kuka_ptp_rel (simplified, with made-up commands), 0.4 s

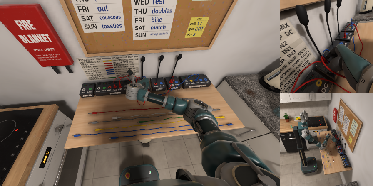R joints 50 24 -72 93 -7 -92 155, 657 -75 1011, 76 19 -62, 25 -97 1, 1, tips 14 37 124, 16 59 125, 6 46 63, -10 43 56, -22 42 51. Torso joints 827. Base. Head -7 52. Camera 129 -12 1541, 62 -7 -79, -12 -99 0

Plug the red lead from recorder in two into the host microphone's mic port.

PTP_REL {A1 -0.98, A2 -0.47, A3 -0.30, A4 -1.61, A5 -0.97, A6 1.33, A7 0.83}
GRIP(0.0)
SET_thumb({thumb_x 0.7, thumb_y 1.2, thumb_z 0.3})
